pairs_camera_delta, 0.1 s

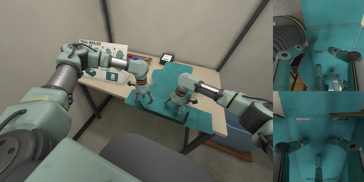R 243 114 684, 0 68 73, -81 43 -40, 56, tips 0 -35 146, 32 19 146, -30 18 146. L 49 62 671, 13 74 66, -1 -67 74, 57, tips 0 35 147, 33 -18 147, -31 -18 146. Base. Camera 592, 0 -69 -73

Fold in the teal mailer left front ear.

R: position x=+1 y=+10 z=+9 rotation rx=-0.3 ry=-0.1 rz=-0.1 grip=+1 thumb thumb_x=+0 thumb_y=+0 thumb_z=+1 index index_x=-1 index_y=-1 index_z=+2 middle middle_x=-2 middle_y=+0 middle_z=+2 | L: position x=+47 y=+0 z=-4 rotation rx=-1.6 ry=+8.6 rz=+7.7 grip=-2 thumb thumb_x=+0 thumb_y=+0 thumb_z=+0 index index_x=-2 index_y=+1 index_z=+0 middle middle_x=+0 middle_y=+0 middle_z=+0 | base forward=+0 left=+0 turn_left=+0.0
